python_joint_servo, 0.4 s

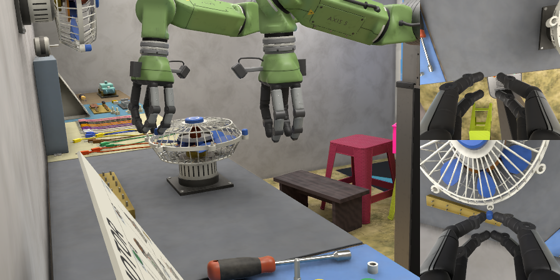R joints -16 24 46 30 145 110 48, 648 -32 164, 16 6 -98, -38 93 0, 9, tips 18 -13 147, 18 13 147, -18 8 144, -18 -7 144. L joints -8 -36 85 60 127 139 -144, 431 151 159, 0 0 -100, -15 -99 0, 22, tips 19 19 146, 18 -19 147, -18 -19 146, -18 18 147. Torso joints 802. Base. Camera 836 970 355, -30 -93 -22, -95 32 -7
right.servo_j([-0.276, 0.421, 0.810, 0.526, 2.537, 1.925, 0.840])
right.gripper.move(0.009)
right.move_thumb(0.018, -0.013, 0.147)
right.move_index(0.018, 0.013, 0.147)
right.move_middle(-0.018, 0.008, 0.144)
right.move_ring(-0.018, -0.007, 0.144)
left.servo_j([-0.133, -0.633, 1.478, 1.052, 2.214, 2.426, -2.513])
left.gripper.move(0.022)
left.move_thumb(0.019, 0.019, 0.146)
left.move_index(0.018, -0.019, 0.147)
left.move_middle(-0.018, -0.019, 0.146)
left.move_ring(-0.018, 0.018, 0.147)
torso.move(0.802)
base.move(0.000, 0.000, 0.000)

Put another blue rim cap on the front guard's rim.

right.servo_j([-0.278, 0.420, 0.771, 0.533, 2.559, 1.878, 0.864])
right.gripper.move(0.000)
right.move_thumb(0.018, -0.007, 0.145)
right.move_index(0.018, 0.004, 0.144)
right.move_middle(-0.018, 0.006, 0.144)
right.move_ring(-0.018, -0.006, 0.144)
left.gripper.move(0.021)
